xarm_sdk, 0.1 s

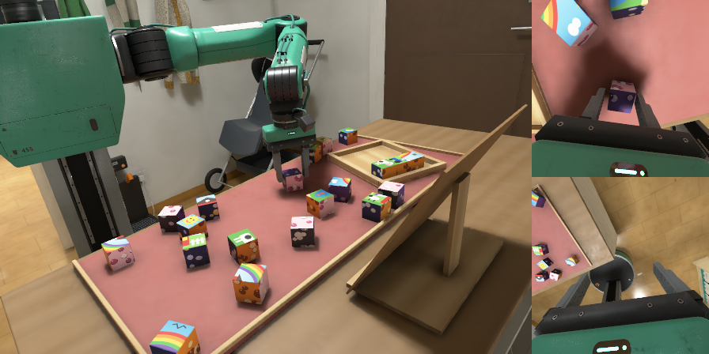R 515 -199 330, 0 0 -100, 0 -100 0, 110. L 406 451 44, 0 1 -100, -26 -97 -1, 52. Base. Camera 1077 73 385, -83 38 -41, 46 88 -11
right.set_servo_cartesian([514.8, -198.9, 330.3, 179.9, 0.1, -0.1])
right.set_gripper_position(850)
left.set_servo_cartesian([405.9, 450.9, 43.9, -179.7, 0.2, -15.1])
left.set_gripper_position(401)
base.move(0.0, 0.0, 0.0)

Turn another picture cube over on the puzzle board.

right.set_servo_cartesian([514.6, -199.0, 330.3, 179.9, 0.1, 0.0])
left.set_servo_cartesian([404.0, 450.0, 43.8, -179.7, 0.2, -14.6])
left.set_gripper_position(284)
base.move(0.1, 0.0, 0.0)
